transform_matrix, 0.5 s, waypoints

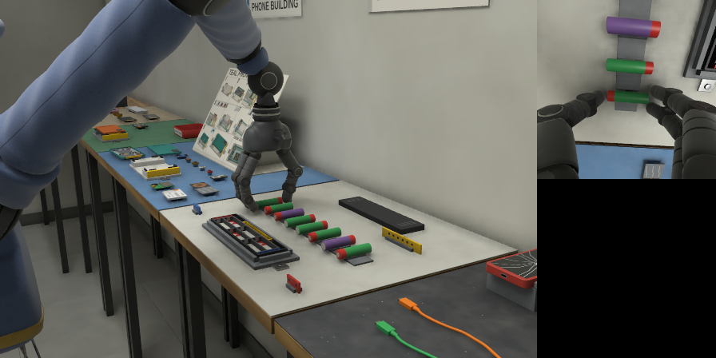R 651 -265 25, 0 1 -100, -100 9 0, 68, tips 0 -46 177, 15 45 178, -15 43 178. Base. Camera -19 -1338 402, 51 82 -25, 84 -54 -3
matrix: -0.092 -0.996 -0.004 0.651 -0.996 0.092 0.009 -0.265 -0.008 0.004 -1.000 0.025; gripper: 0.068; thumb: 0.000 -0.046 0.177; index: 0.015 0.045 0.178; middle: -0.015 0.043 0.178
base: 0.000 0.000 0.000

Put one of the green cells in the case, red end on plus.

matrix: -0.092 -0.996 -0.003 0.651 -0.996 0.092 0.009 -0.265 -0.008 0.004 -1.000 0.058; thumb: 0.000 -0.045 0.177; index: 0.015 0.045 0.179; middle: -0.015 0.044 0.178
